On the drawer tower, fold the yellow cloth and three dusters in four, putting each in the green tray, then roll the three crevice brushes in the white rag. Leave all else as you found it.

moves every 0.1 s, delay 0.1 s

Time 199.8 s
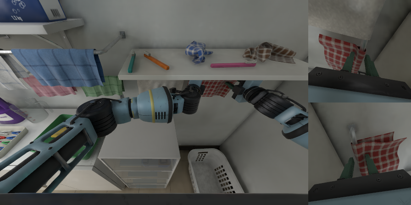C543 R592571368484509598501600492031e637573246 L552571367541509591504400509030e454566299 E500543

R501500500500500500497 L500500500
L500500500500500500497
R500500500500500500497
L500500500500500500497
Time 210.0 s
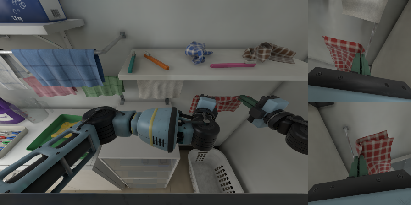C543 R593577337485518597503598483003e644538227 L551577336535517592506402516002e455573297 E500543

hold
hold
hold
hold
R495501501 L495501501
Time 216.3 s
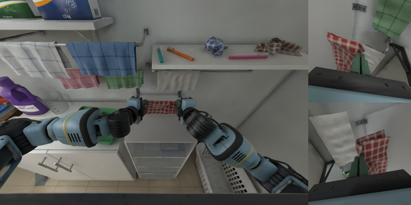C543 R528594349485534593502594466003e600607268 L486595348533533589502406534002e392575286 E500543

hold
hold
hold
hold
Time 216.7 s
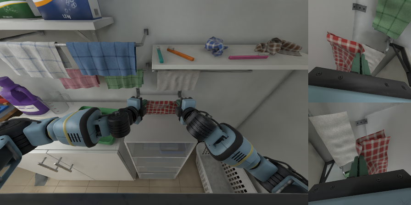C543 R528594349485534593502594466003e600607268 L486595348533533589502406534002e392575286 E500543

hold
hold
hold
hold
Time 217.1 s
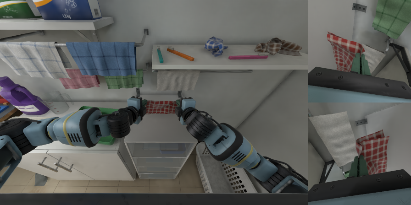C543 R528594349485534593502594466003e600607268 L486595348533533589502406534002e392575286 E500543

hold
hold
R500504502498500500500 L499504502498500500500
R499508504495500500500 L497508504495500500500
R499512505493500500500 L496512505493500500500
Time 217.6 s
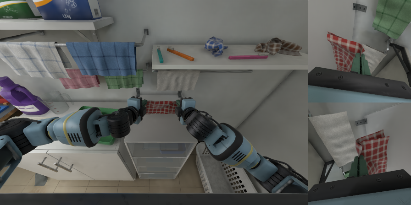C543 R528595349485535592502594465003e600607268 L486595348533533588502406535002e391575286 E500543

R499515504492500500500 L496514505492500500500
R500517501493500500500 L497517502493500500500
R500517498495500500500 L498517498495500500500
R500518493497500500500 L499518492497500500500
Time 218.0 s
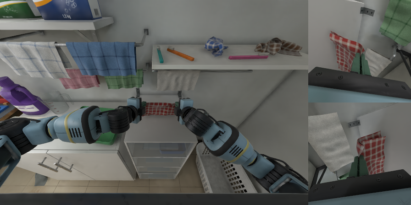C543 R527601350485544588502589455003e598606269 L484601350533542584502410544002e391575285 E500543

R500517488 L499517488
R500517485 L500517485
R500516485 L500516485
R500516486 L500517486
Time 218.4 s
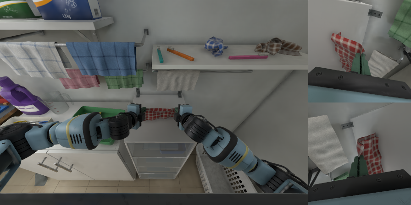C543 R527609346485547587502588453003e600609264 L484608345533545583502412547002e390579283 E500543

R500516487 L500517486e499508495
R500517486 L500516486
R500515486 L500515486
R500515486 L500516486
